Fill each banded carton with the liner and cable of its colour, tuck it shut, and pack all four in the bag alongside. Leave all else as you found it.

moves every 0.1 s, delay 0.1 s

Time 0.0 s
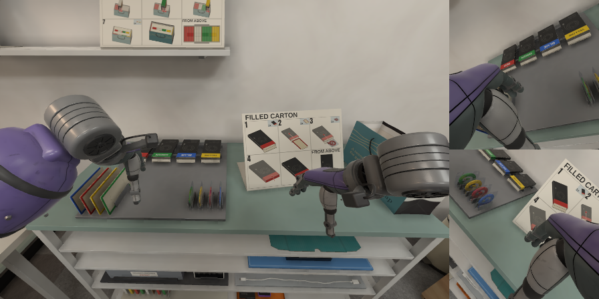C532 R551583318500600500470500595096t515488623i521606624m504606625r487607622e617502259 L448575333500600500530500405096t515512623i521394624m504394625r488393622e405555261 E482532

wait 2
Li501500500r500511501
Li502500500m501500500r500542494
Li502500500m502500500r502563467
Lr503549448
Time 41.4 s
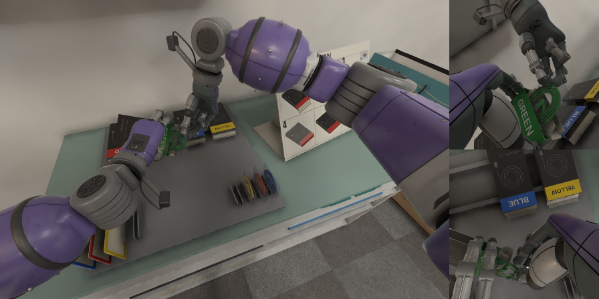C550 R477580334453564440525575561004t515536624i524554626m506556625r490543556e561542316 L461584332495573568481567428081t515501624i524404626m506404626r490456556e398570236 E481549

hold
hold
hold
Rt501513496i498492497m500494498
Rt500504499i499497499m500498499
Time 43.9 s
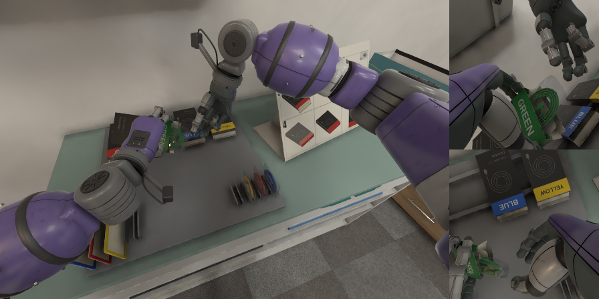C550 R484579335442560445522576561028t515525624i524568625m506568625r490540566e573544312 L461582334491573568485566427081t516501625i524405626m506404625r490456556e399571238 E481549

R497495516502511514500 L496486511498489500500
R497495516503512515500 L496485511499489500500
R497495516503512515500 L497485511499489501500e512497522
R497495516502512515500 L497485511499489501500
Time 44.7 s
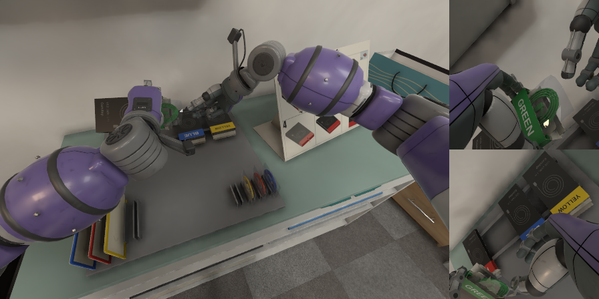C550 R480573350408531475509578562028t515525624i524568625m506568625r490540566e584552305 L457570343470576558507563422081t515501625i524405626m506404625r490456556e410569255 E481549

R495497514502511514500 L498489509499492501500
R490498509502508510500 L498492507500494500500
R484498503501505506500 L498495504500496500500
R479499498 Lt502481501
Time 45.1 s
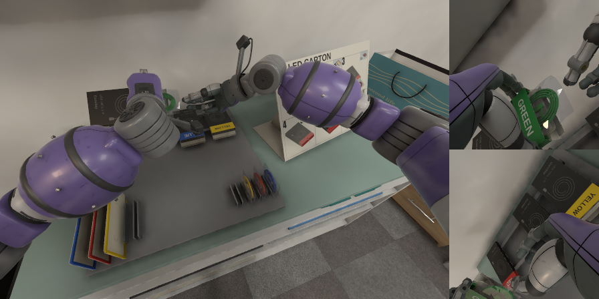C550 R477571355402515488504578563028t515525624i524568625m506568625r490540566e585556303 L455566347464576554516562423081t514501625i524405626m506404625r490456556e416567261 E481549

R477501496
R478500495
R481500496
R485500496
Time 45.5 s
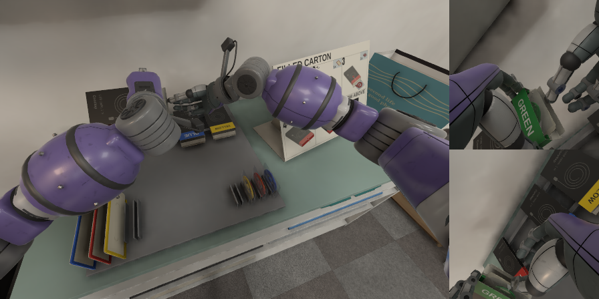C550 R468571354402514489504578563028t515525624i524568625m506568625r490540566e579558305 L455566347463576553516562423081t515501625i524405626m506404625r490456556e416567262 E481549

R488499496
R491499497
hold
R502501501
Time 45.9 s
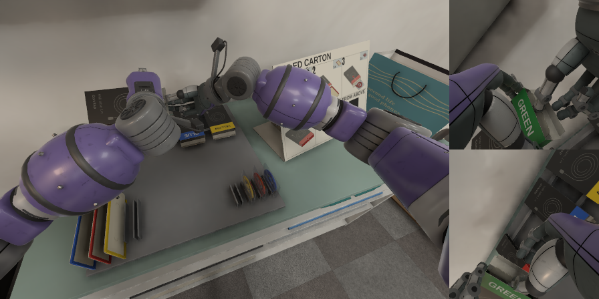C550 R463571352402514489504578563028t515525624i524568625m506568625r490540566e575559307 L455566347463576553516562423081t515501625i524405626m506404625r490456556e416567262 E481549

R508501502
R510501503e509496499 L501499500
R509500502
R505500501
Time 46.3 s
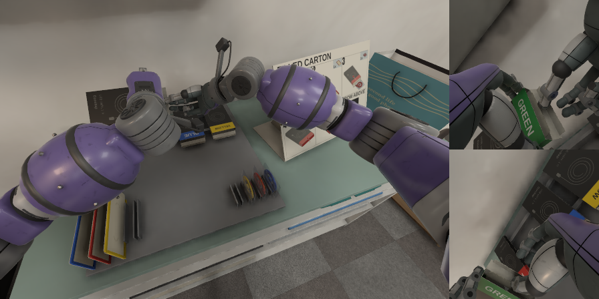C550 R466571353402514489504578563028t515525624i524568625m506568625r490540566e577558306 L455566347463576554516562423081t515501625i524405626m506404625r490456556e416567262 E481549

hold
hold
hold
R500497499500501500500 Lt501472499i499515501m500511499
R499495497 Lt502470499i499516501m500512499
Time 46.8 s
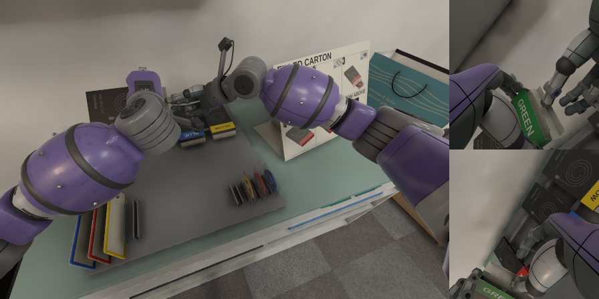C550 R467571353402514489504578563028t515525624i524568625m506568625r490540566e578557306 L455565347463576554516562423081t515501625i524405626m506404625r490456556e416567262 E481549

R497494496 Lt502469499i499518501m500514499
R495496496501501500500
R495498497
R496499498500500499500
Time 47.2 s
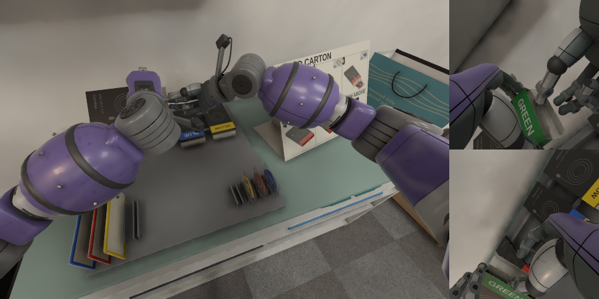C550 R466569352401514491505577564028t515525624i524568625m506568625r490540566e577557306 L455565347463576554516562423080t516500625i524405626m506405625r490456556e416567262 E481549

R497500499
R499500500
hold
hold
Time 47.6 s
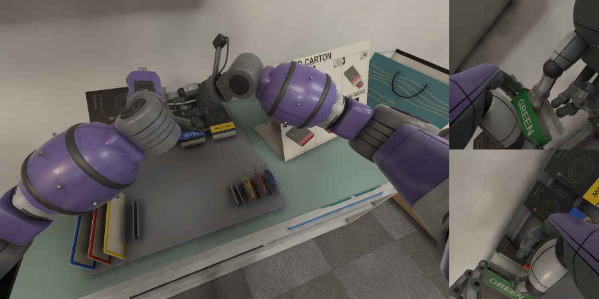C550 R465569352402515490505577563028t515525624i524568625m506568625r490540566e576557307 L455566347463576554516562423080t516500625i524405626m506405625r490456556e416567262 E481549

hold
R499500500
hold
R498500500
hold
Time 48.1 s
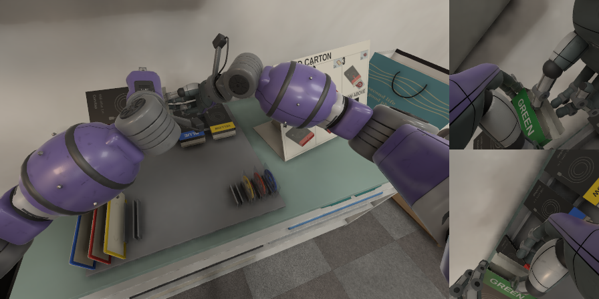C550 R464569352402515490505577563028t515525624i524568625m506568625r490540566e576557307 L455566347463576554516562423080t516500625i524405626m506405625r490456556e416567262 E481549

R499500499
R499500499
hold
R500500500
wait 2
Lt500470498
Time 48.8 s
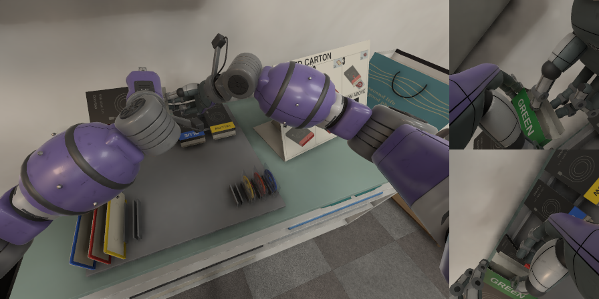C550 R464569351402515490505577563028t515525624i524568625m506568625r490540566e576557307 L455566347463576554516562423080t516500625i524405626m506405625r490456556e416567262 E481549

Rt500501500
hold
hold
hold
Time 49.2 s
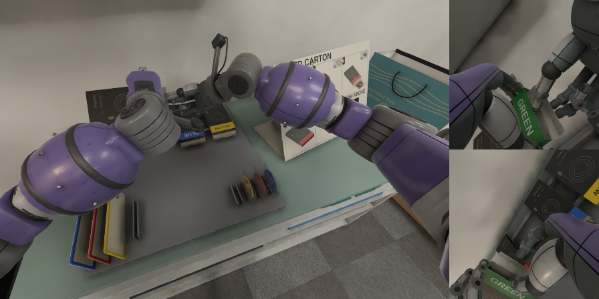C550 R464569351402515490505577563027t515526624i524568625m506568625r490540566e576557307 L455566347463576554516562423080t515500624i524405626m506404625r490456556e416567262 E481549

R499500500
Rt500499500
hold
Lt503470499
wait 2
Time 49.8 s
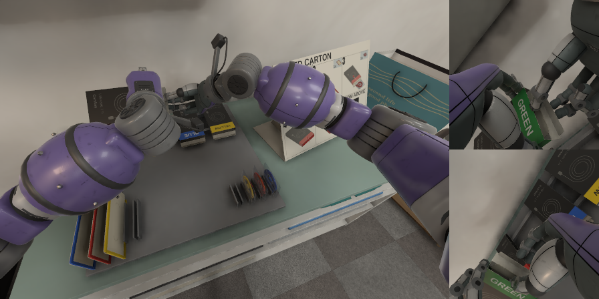C550 R464569351402515490505577563028t515525624i524568625m506568625r490540566e576557307 L455565347463576554516562423080t515500624i524405626m506405625r490456556e416567262 E481549

R501499500500501499500
R502498500499502498500
R501496498499504496500
R498495495500506493500
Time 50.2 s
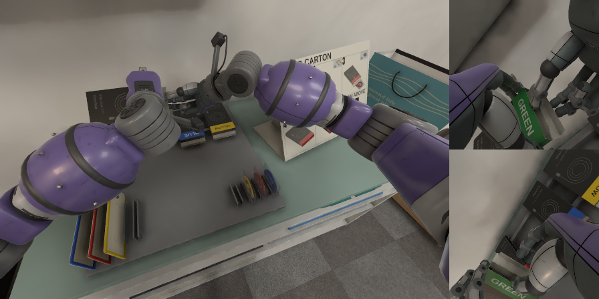C550 R464568351402517492508578563028t515525624i524568625m506568625r490540566e576557307 L455566347463576554516562423080t516500624i524405626m506405625r490456556e416567262 E481549

R493495495501505494500
R488496495500503496500
R489497495500501498500
R494495495
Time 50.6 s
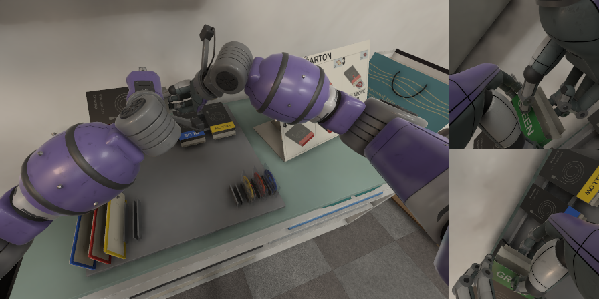C550 R461566349403524498517576562028t515525624i524568625m506568625r490540566e572555309 L455566347463576554516562423080t516500624i524405626m506405625r490456555e416567262 E481549

R501495497
R505496498
R507497499
R507497499
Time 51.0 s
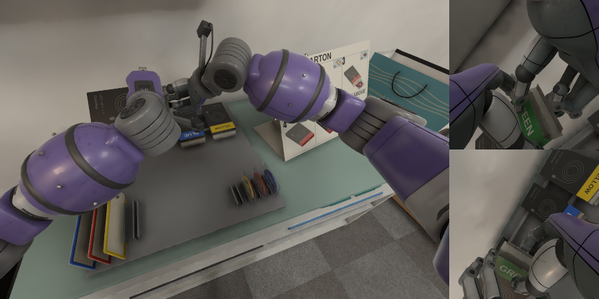C550 R461565348403524498518576562028t515525624i524569626m506568625r490540566e571555310 L455565347463576554516562423080t516500624i524405626m506405625r490456556e416567262 E481549

R506498500
R505499500t500501500i500498500m500499500
R505501502t500505500i500495500m500495500
R506503504i500495500
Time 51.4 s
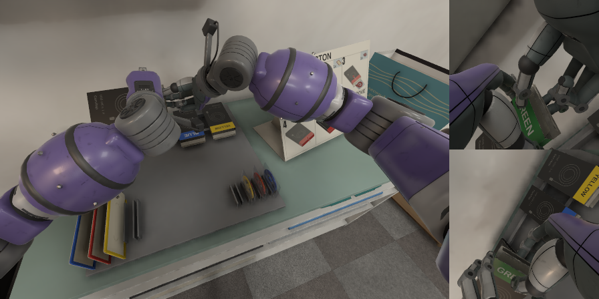C550 R464564348403524498518576562027t515526624i524567626m506568625r490540566e574554309 L455565347463576554516562423080t516500624i524405626m506405625r490456556e416567262 E481549

R508504505499499501500t500505500i500494500m500495500
R508505505499498503500t500504500i500496500m500495500
R506505505499495507500t500502500i500499500m500499500
R504505504498492510500t501508498i499495498m500496498r500500499
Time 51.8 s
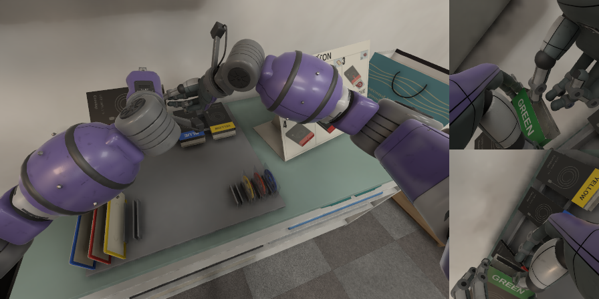C550 R467566350402521496514577562014t515532624i524561626m506561625r490540566e576555308 L455566347463576554516562423080t516500624i524405626m506405625r490456556e416567262 E481549

R502502502498493509500t500502500i500499500m500499500r500500501 Lt500470499
R501501501498495507500t500506498i500497499m500496499r500500499
R500501501499497505500t501510496i499495498m499494498r500500497
Rt500498501i500501501m500501501r500500501e502499500
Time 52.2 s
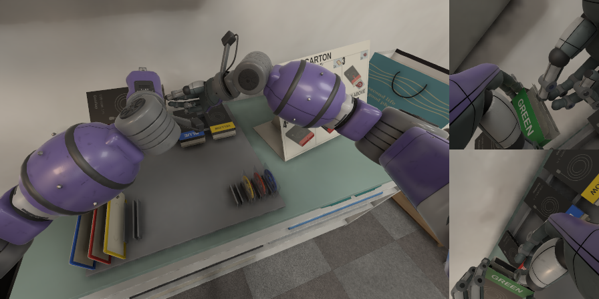C550 R468566351401508486498580560002t516540622i523556624m506557624r490540564e579558305 L455566347463576554516562423080t515500624i524405626m506405625r490456556e416567262 E481549

R500500500i501503501r500500502
Rr500500502
Rm500501500
R498500500
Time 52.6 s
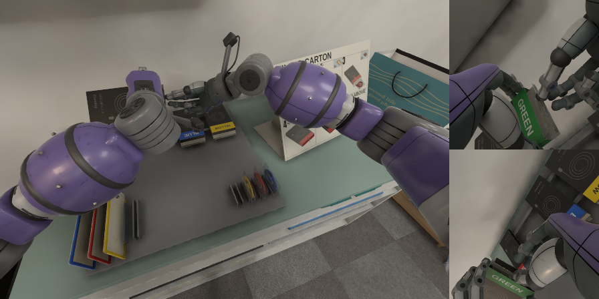C550 R468566351401507486497580561010t515534624i524559625m506560626r490540566e580557305 L455565347463576554516562423080t515500624i524405626m506405625r490456556e416567262 E481549

R496501499501499499500
R494501499
R493502499501500499500t500502500m500499500
R493502499t500506500i500496500m500495500
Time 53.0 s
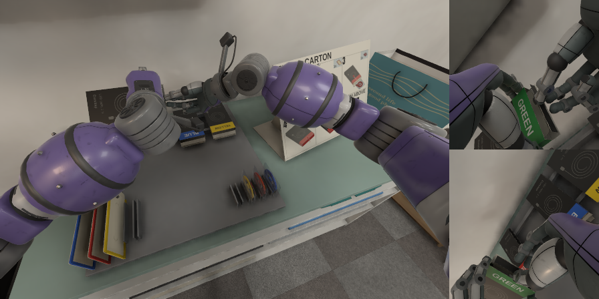C550 R466566350401508485497579561011t515534625i524559625m506560625r490540566e579557306 L455565347463576554516562423080t515500624i524405626m506405625r490456556e416567262 E481549

R495502500
R497501500t500506500i500496500m500495500
R499499499t500500499i500496500m500495500
Ri500496500m500499499
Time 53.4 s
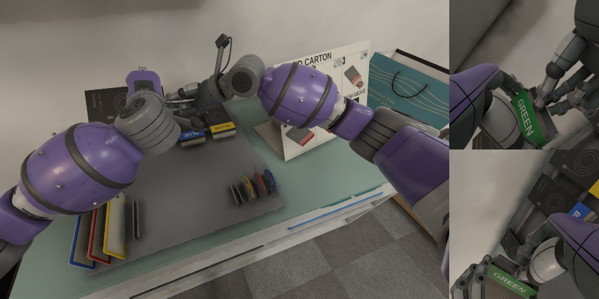C550 R464567350401509485498579562001t515539625i524555625m506555626r490540566e577558306 L455565347463576553516562423080t514500624i524405626m506405625r490456556e416567262 E481549

R500498498t500504499i499498500m500499499 Lt503469499
R499497498t500508498i499500499m500499499r500500498
R500497498r500500497
R500497497500501499500t500505499m500498499r500500497
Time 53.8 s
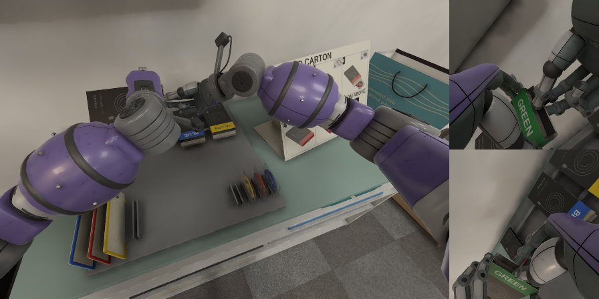C550 R464566350401509485498579562000t515540624i524554625m507554625r490540565e577558306 L455565347463576554516562423080t514500624i524405626m506405625r490456556e416567262 E481549

R500496497
R501495497501502498500t500501500i500499500m500499500r500501500
R502495497501502497500t500499500i500499500m500499500r500500502
R502494496501503496500t500498500i500501500m500500499
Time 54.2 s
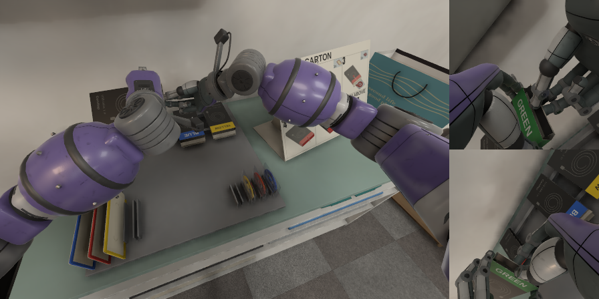C550 R464565348401512488501578562001t515540625i524556625m507556626r490541563e577557307 L455565347463576554516562423080t515500624i524405626m506405625r490456556e416567262 E481549

R502494496501503497500t500498500m500501499
R500494496t500497500i500502500m500501499
R497496497500500499500t500496500i500504500m500502500 Lt504469499
R494498497t500495500m499503499
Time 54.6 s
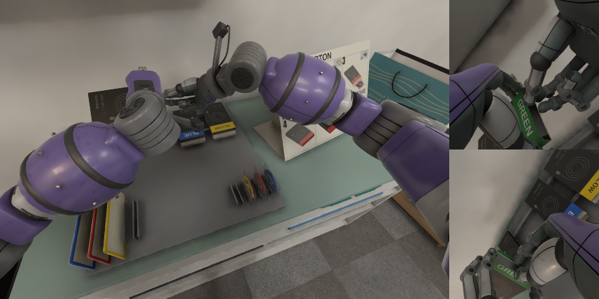C550 R465562347402515491506577563006t515537624i524557625m507558626r490540565e577555307 L455565347463576554516562423080t515500624i524405626m506405625r490456556e416567262 E481549

R493500498m499503499r500500501
R495501499
Ri500501500m499502500
Rt500494500i500508500m500508500
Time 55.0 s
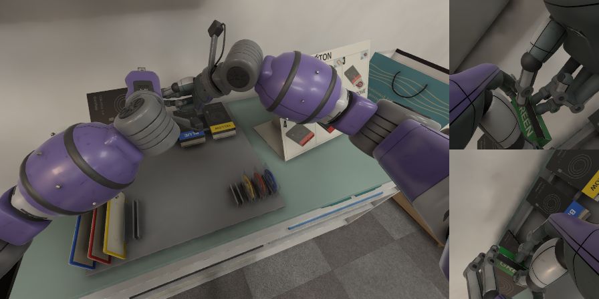C550 R463562347402516491507577563013t515533625i524560625m506561625r490540566e576555308 L455565347463576553516562423080t515500624i523405626m505405625r490456556e416567262 E481549

R500501500t500493500i500509500m500509500
R503502501500499501500i500509501
R506504503i500506501m500500501
R506506506499497504500i500501500 Lt500469499m500513499
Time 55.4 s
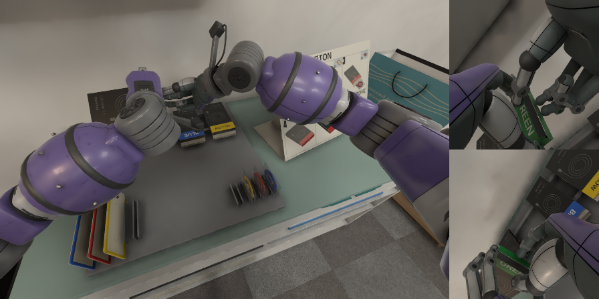C550 R464563347402515490505577563029t515526624i524570626m506570625r490540566e577556307 L455565347463576554516562423080t517501624i524405626m506405625r490456556e416567262 E481549

R504508507498494508500i500498500
R502509507497493509500i500497500
R500506505498494507500
R499504503499496505500
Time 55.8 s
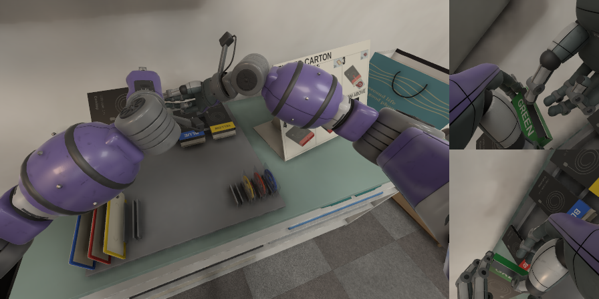C550 R465565349402505482493579560027t515526624i524568626m506568625r490540566e578558305 L455565347463576554516562423080t516501624i524405626m506405625r490456556e416567262 E481549

hold
hold
hold
R499499499501501499500t500499500i500501500m500501500
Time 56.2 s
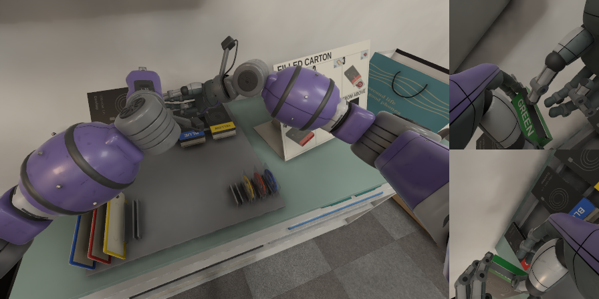C550 R465566350402501480489579560027t515526624i524567626m506568625r490540566e578560305 L455565347463576554516562423080t516501624i524405626m506405625r490456556e416567262 E481549

R497499499t500496500i500504500m500504500e499495502
R493499498501501499500
R491500498500501499500
R489501498
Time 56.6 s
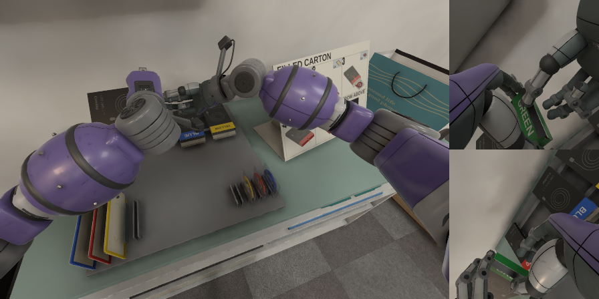C550 R463566349402503481490579561034t515523624i524571626m506571625r490540566e577559306 L455566347463576554516562423080t516500624i524405626m506405625r490456556e416567262 E481549

R490501499
R493503501 Lt499469499
R498505503
R503504504
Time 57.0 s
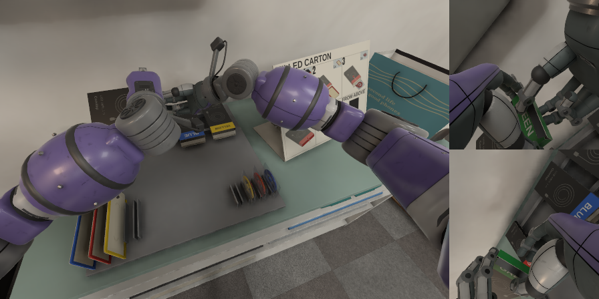C550 R460567349402503481491579561034t515522624i524571626m506572626r490540566e574559307 L455566347463576554516562423080t515501624i524405626m506405625r490456556e416567262 E481549

R508503504
R510502504
R509503504
R507504506
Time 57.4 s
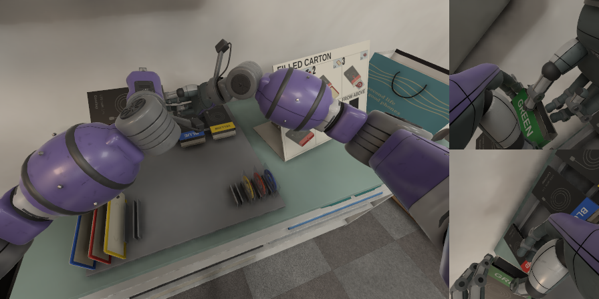C550 R463568351402503481491579561035t515522624i524571626m506572626r490540566e575560306 L455566347463576554516562423080t514501624i524405626m506405625r490456556e416567262 E481549

R506505505 Lt502469499i499517501
R503502502
R501498498
R501495496
